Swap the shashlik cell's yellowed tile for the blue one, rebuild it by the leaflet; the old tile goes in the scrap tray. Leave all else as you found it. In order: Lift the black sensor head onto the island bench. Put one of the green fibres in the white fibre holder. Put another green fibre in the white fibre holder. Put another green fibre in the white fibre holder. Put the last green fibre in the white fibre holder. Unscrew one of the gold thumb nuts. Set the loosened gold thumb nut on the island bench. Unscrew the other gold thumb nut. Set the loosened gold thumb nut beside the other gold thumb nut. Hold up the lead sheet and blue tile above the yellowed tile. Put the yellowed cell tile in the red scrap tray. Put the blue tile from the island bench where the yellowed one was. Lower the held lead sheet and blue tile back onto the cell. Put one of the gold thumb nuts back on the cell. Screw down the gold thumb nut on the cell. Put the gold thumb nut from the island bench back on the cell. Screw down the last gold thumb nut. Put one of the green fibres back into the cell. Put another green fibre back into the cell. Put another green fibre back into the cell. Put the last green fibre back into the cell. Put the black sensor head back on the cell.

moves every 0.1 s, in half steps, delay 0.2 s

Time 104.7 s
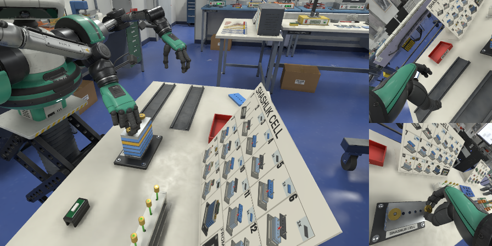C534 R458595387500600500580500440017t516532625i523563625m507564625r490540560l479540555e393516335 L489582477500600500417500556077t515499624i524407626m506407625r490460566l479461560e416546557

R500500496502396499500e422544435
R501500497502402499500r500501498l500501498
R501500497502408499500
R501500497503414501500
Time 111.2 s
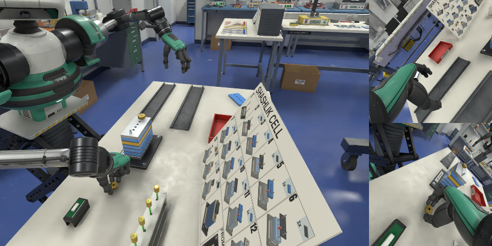C534 R448622355501600500507500600027t515526625i524567625m506569625r490543557l478542551e371556313 L489582477500600500417500556077t515499624i524407626m506407625r490460566l479461560e416546557

R498466501l500500503
R499436503500502500500r500499505l500500503e492474498
R501410506500504500500r500500502
R505404516500514500500r500500501
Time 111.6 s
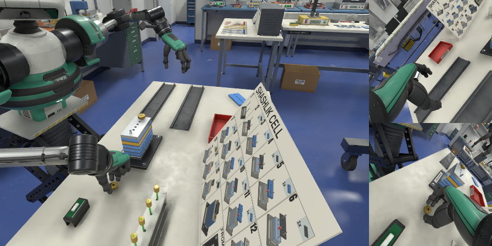C534 R448618355501600500507500600028t515525625i524569625m506569625r490540564l478539557e370553312 L489582477500600500417500556077t515499624i524407626m506407625r490460566l479461560e416546557

R509414530501526502500l501500501
R511432540501536502500
R513446548500540500500
R515458552500540500500e497476502
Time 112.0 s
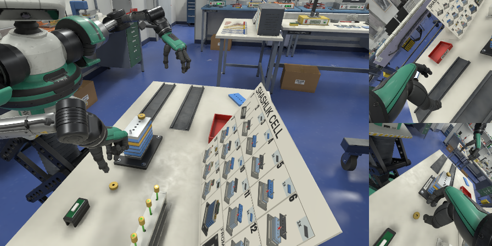C534 R449599359501600500520500598028t515525625i524569625m506569625r490540566l479539559e367548312 L489582477500600500417500556077t515499624i524407626m506407625r490460566l479461560e416546557

R517470558500538500500
R517480562500538500500
R518492567502540499500
R520496567502540499500
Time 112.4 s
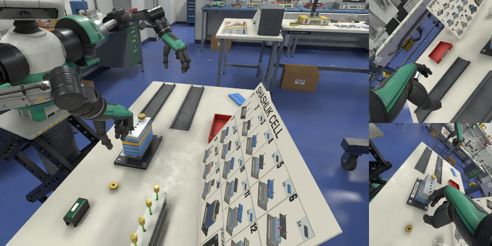C534 R452591371500600500547500588028t515525625i524569625m506569625r490540566l479539559e369544313 L489582477500600500417500556077t515499624i524407626m506407625r490460566l479461560e416546557

R521498569500540500500e534468514
R521498572500540500500e544458522
R521498572501540497500e547456527
R519500568501538497500
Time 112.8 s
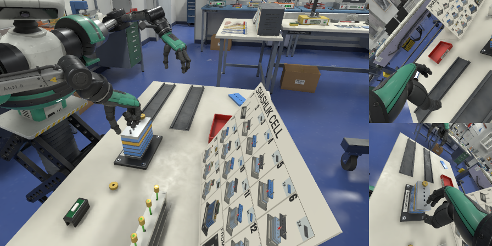C534 R457590387500600500572500569028t515525625i524569625m506569625r490540566l479539559e376537316 L489582477500600500417500556077t515499624i524407626m506407625r490460566l479461560e416546557

R517498562499536498500
R516500556500532500500
R513500548502528499500
R511500538502522499500
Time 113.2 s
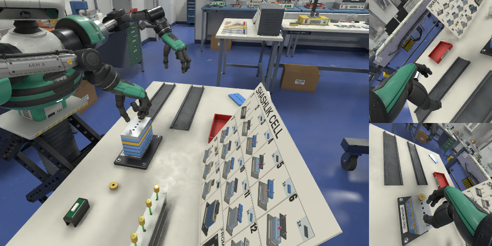C534 R461590399501600500586500551028t515525625i524569625m506569625r490540566l479539559e386530323 L489582477500600500417500556077t515499624i524407626m506407625r490460566l479461560e416546557

R508498528500516500500e527476528
R505498520500512500500e519484519
R502500511e510496508
R499504503e503502501
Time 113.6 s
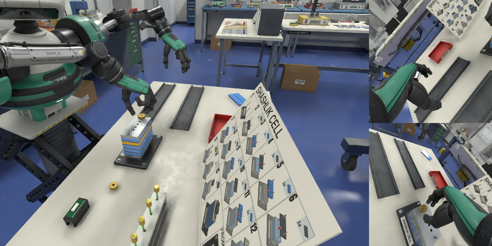C534 R463590407500600501592499538028t515525625i524569625m506569625r490540566l479539559e392526328 L489582477500600500417500556077t515499624i524407626m506407625r490460566l479461560e416546557

Re501500502
R500502500500524500500e511508503
R500502500500564500500
R499500503500594500500
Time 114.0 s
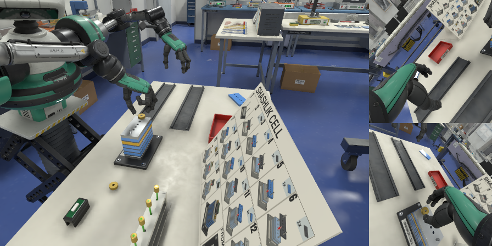C534 R463591407501600501594499535028t515525625i524569625m506569625r490540566l479539559e394526329 L489582477500600500417500556077t515499624i524407626m506407625r490460566l479461560e416546557

R501496502499606498500
R501498502499608498500e560468583
R501500502498608501500
R500500500498608501500e556484590
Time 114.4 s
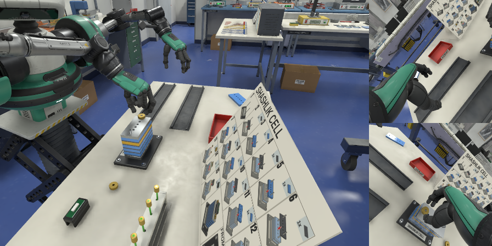C534 R463591408501600502596500471028t515525625i524569625m506569625r490540566l479539559e404521341 L489582477500600500417500555077t515499624i524407626m506407625r490460566l479461560e416546557

R498500501498608501500e546486589
R500498500498608501500e539492586
R500498500498608501500
R499500498498608501500e527504570
